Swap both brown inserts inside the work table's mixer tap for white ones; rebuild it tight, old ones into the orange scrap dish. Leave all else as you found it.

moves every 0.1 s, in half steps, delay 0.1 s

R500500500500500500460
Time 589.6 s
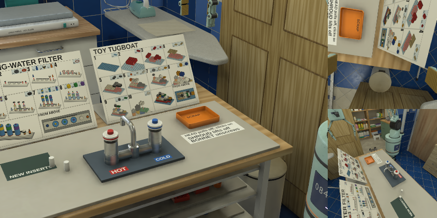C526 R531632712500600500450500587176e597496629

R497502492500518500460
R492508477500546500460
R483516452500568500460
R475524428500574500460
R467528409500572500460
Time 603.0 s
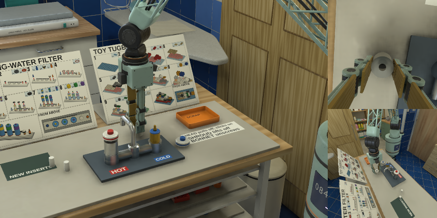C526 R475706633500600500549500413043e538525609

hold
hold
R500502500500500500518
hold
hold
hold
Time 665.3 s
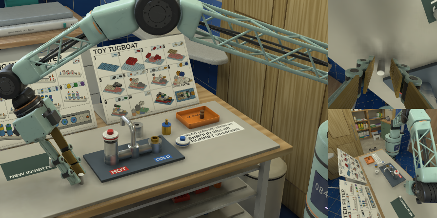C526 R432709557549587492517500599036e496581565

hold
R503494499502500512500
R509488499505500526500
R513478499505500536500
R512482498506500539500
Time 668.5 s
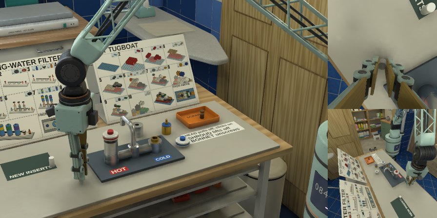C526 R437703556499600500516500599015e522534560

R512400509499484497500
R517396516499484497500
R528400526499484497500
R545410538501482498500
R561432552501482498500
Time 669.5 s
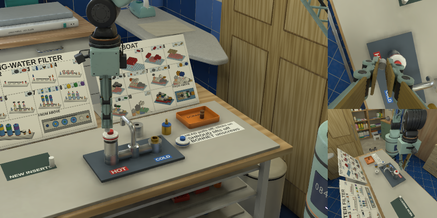C526 R461669577498600499486501599015e552505573

R587498574502484494500
R585498573501484496500
R584512570503482497500
R580530569503482497500
R566556557503484497500
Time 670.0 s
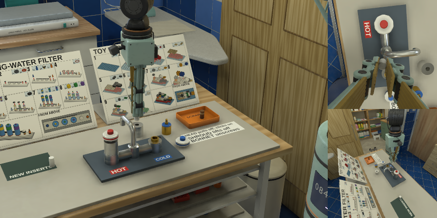C526 R483670595498600499471501596015e563499582

R549574543501484496500
R529580525503484497500
R514570512503482497500
R506550502503482499500
R502532501502484501500
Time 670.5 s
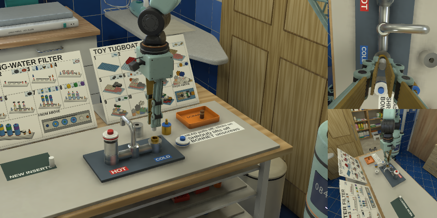C526 R492687603500600500456500590015e555505588

R502514501500490500500
hold
R500500500500500500500
hold
hold
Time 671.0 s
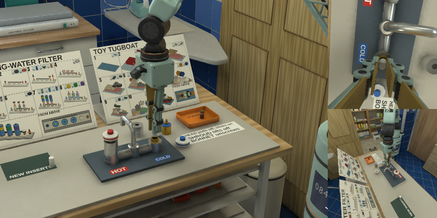C526 R492690603500600500451500587015e554506588

R500506500
R501512503
R501518503
R500520500
R500520500
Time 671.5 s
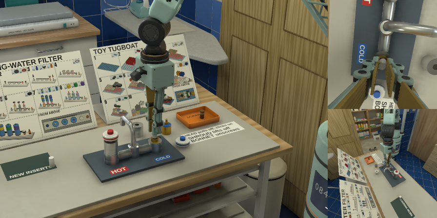C526 R492692603500600500451500587015e552507589

R499524502
R499520502
R499518502
R499510502
R500502500
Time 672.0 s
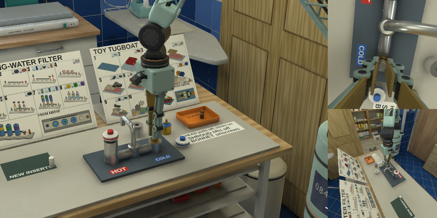C526 R492696603500600500451500587015e550509589

hold
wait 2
R499502502500500500520
hold
hold
R500500500
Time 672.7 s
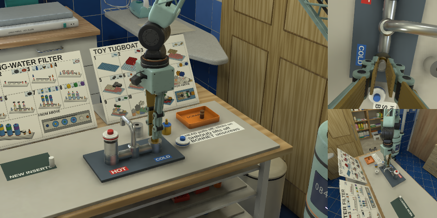C526 R492696603500600500451500587030e550509589

hold
hold
hold
hold
R500490500
R500480500500500500504
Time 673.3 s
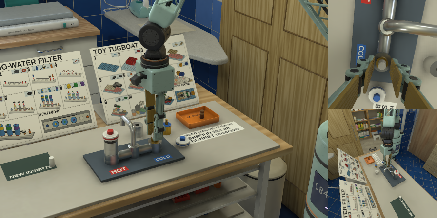C526 R492695603500600500451500587035e550509589

R502464505
R502458516500498500500
R506466539500486500500
R508484559500472500500
R509502568500464500500
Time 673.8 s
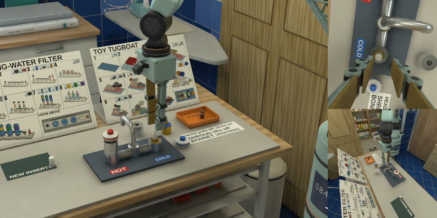C526 R494687610500600500443500582039e557505592

R508516559500466500500
R506536539501478498500
R503552519503492499500
R500556504
R503550499
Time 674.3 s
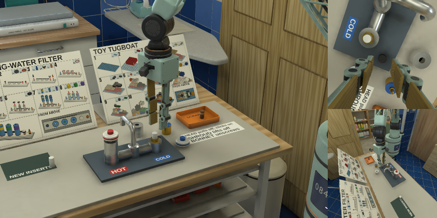C526 R495697619500600499430501572039e551510600

R502536501
R500524500
R500510500
hold
hold
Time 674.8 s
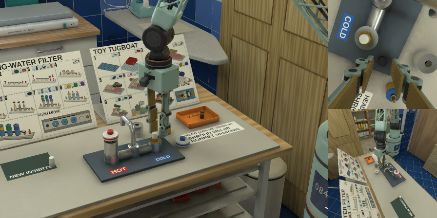C526 R495702619500600500430500572039e548514600

hold
R498514499
R498526499
R497532501
R500524500
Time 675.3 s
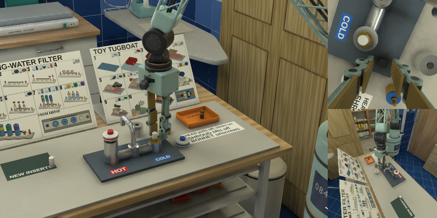C526 R495706619500600500431500572039e546515601

R502512501
hold
R500500500
R500500500500500500461
hold
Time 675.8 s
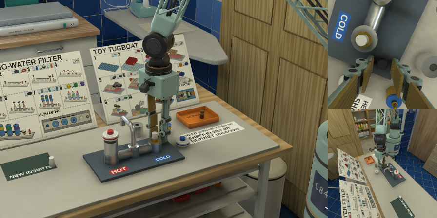C526 R495708619500600500430500572039e544517602

hold
hold
hold
hold
hold
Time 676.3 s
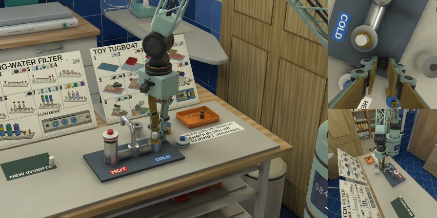C526 R495708619500600500430500572022e544517602

hold
R500484500
R500464500
R501432498
R499410497
R499396493
R497404486
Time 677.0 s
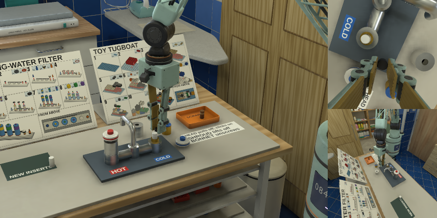C526 R495693619499600500431499572022e556506597

R493438463499510497500
R492476441499518497500
R488514433500524500500
R490534438500524500500
R493538458497524501500
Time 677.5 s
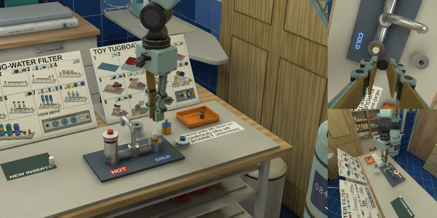C526 R493684607500600501440499580022e557503588

R496532479496522500500
R500516496496514500500
R500504500497506501500
hold
R500500500
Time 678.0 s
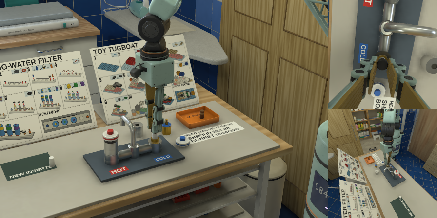C526 R492689603500600500451500587022e554505588

hold
R500506500
R501512503
R501516503
R500516500
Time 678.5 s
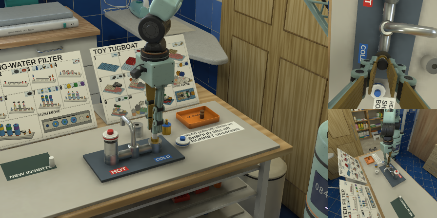C526 R492690603500600500451500587022e554506588

R501516498
R500516500
hold
hold
R500502500500500500518
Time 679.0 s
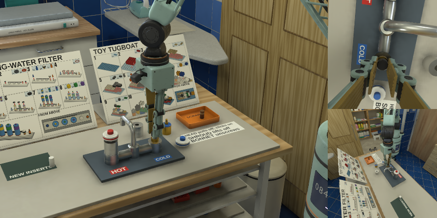C526 R492694603500600500451500587022e551508589

hold
hold
hold
hold
hold
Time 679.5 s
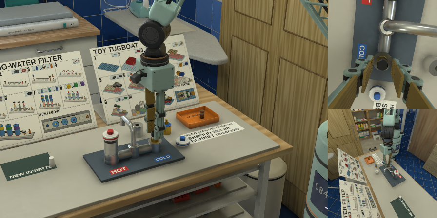C526 R492694603500600500451500587040e551508589

R500486500
R500472504500500500510
R506462522
R512466546
R520482575
R526498597
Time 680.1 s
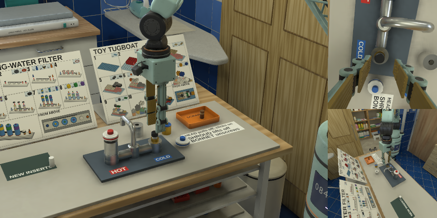C526 R494687609500600500451500587050e558504593

R530512607
R529518604
R525522588
R519526570
R513524544504500500500
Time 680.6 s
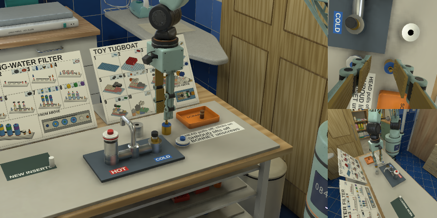C526 R501691634500600498451502587050e559507609

R506520524
R501512507
hold
hold
hold
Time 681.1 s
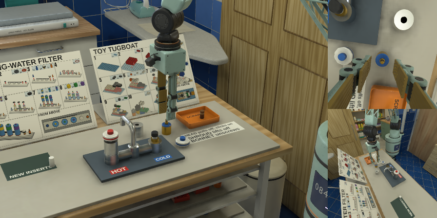C526 R502694638500600499451500587050e558509611

R500514500
R500526500
R500544500
R500552500
R500552500
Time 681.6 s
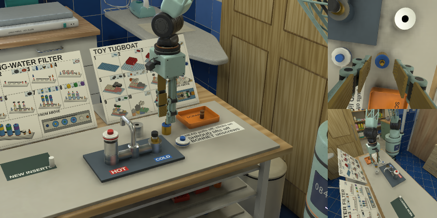C526 R502700638500600500451500587050e553514613

R500544500
R500530500
R500522500
R500512500
hold
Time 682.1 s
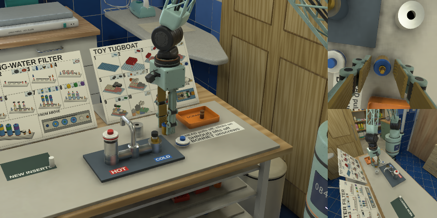C526 R502709638500600500451500587050e548518615

hold
R500498500500500500460
R500500500500500500460
R500500500500500500460
R500500500500500500460
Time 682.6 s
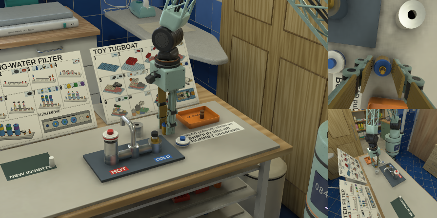C526 R502709638500600500451500587034e548519616

R500500500500500500490
R500500500500500500490
R500500500500500500490
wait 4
R500486500
R498470499
R497444492
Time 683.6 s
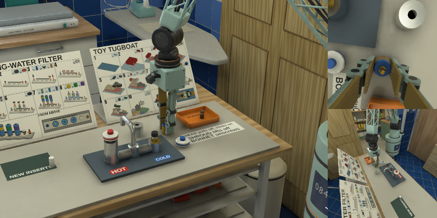C526 R502708638500600500451500587033e550517615

R494428483
R490420460
R484426438
R477442418
R474454408
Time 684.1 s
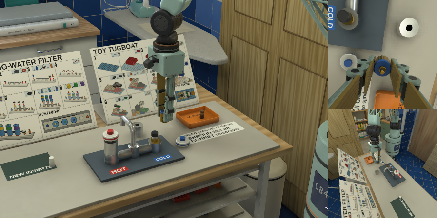C526 R499690629499600501451499587033e559505602

R473470405
R474480408
R478494420
R482504437
R488514461
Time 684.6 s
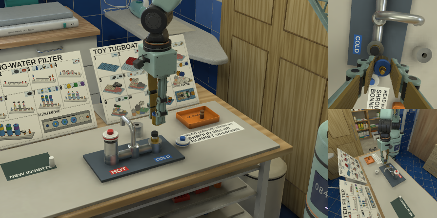C526 R494684608500600502451499587033e559503589

R494518483
R500514496
hold
R500500500
hold
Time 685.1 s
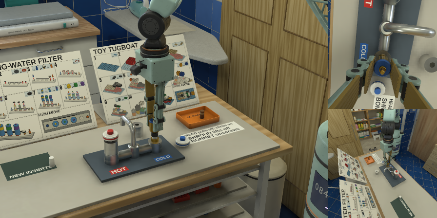C526 R492687603500600500451500587033e556504588

hold
hold
R500506500
R502514501
R502520501
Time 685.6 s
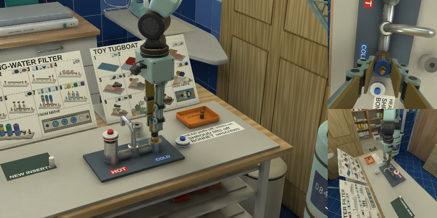C526 R492687603500600500451500587033e556504588

R500522500
R500526500
R500530500
R500524500
R500516500
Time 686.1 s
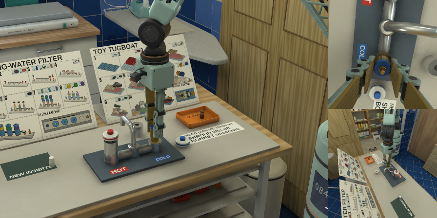C526 R492694603500600500451500587033e551508589

R500508500
hold
hold
R500506500500534500500
R500506500500568500500
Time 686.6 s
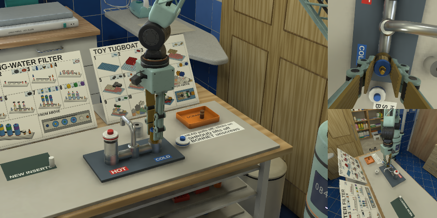C526 R492695603500600500452500588033e550509589

R498506499500584500500
R498506499500586500500
R498506499500586500500
R498506499500586500500
R498506499500586500500
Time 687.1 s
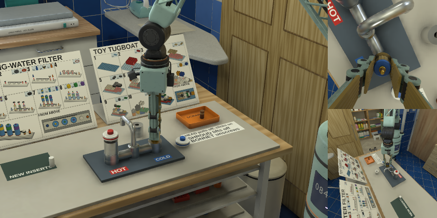C526 R492695603500600500524500597033e550509589

R498506499500586500500
R498506499500586500500
R498506499500586500500
R498506499500586500500
R498506499500586500500
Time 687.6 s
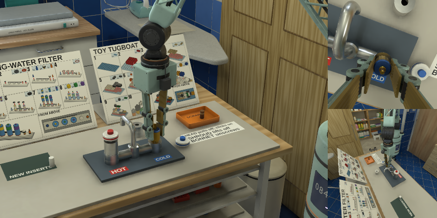C526 R492695603500600500584500554033e550509589

R498506499500586500500
R498506499500586500500
R496506499500586500500
R496506499500586500500
R496506499500586500500
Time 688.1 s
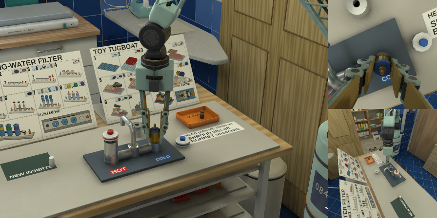C526 R492696603500600500598500481033e550509589

R496506499500586500500
R496506500500586500500
R497506501500586500500
R497506501499586502500
R496506500499586502500
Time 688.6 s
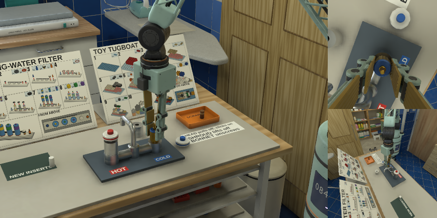C526 R492696603500600500558500419033e550509589

R496506500499586502500
R496506500499580502500
R497506501499552502500
R497506501499522502500
hold
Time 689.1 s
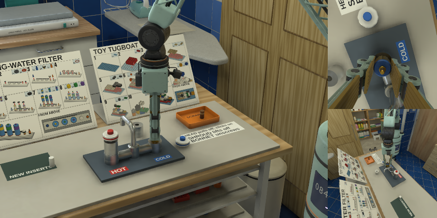C526 R492696603500600500502500400033e550509589

hold
R496506500500500500512
hold
hold
hold
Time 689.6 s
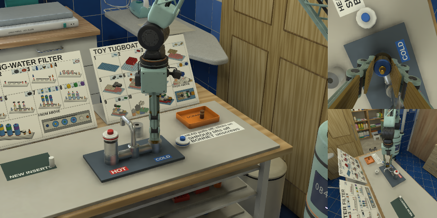C526 R492696603501600500501500400040e549509589

hold
R503498499
R503498499499494502500
R500500500500466500500
R500500500500436500500
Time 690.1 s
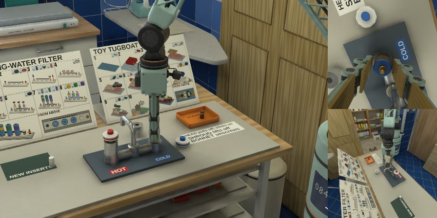C526 R492696603500600500505500400046e549509589

R498500499500420500500
R500500500500416500500
R500500500500416500500
R500500500500416500500
R502498501500416500500
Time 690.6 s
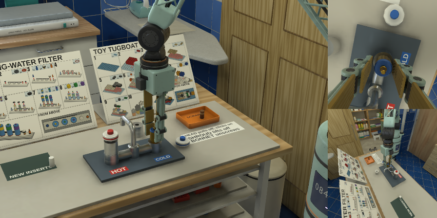C526 R492696603500600500569500428046e549509589

R500500500500416500500
R500500500500416500500
R500500500500416500500
R500500500500416500500
R500500500500416500500
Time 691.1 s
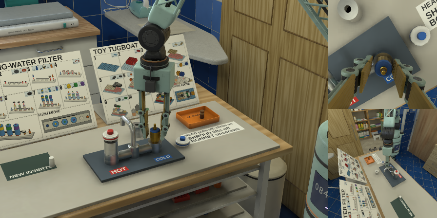C526 R492696603500600500600500495046e550509589

R500500500500416500500
R500500500500416500500
R500500500500416500500
R500500500500414500500
R502498501500416500500
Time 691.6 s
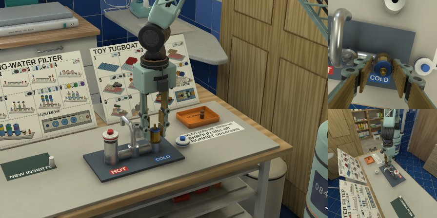C526 R492696603500600500576500565046e550509589

R500500500500416500500
R500500500500416500500
R500500500500416500500
R500500500500416500500
R500498500500416500500
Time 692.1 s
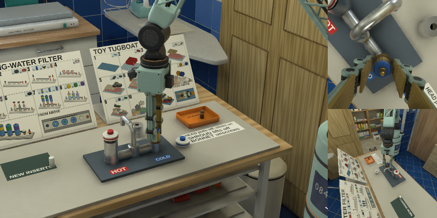C526 R492696603500600500519500598046e550509589

R500500500502416501500
R500500500502416501500
R501500498500416500500
R500500500500416500500
R502500501500416500500
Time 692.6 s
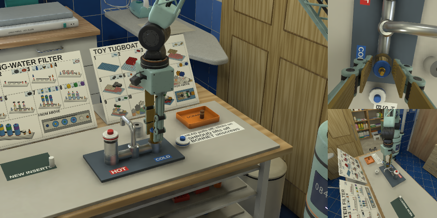C526 R492696603500600500440500580046e550509589

R500500500500416500500
R500500500500416500500
R500498500500416500500
R500498500500416500500
R500500500500416500500
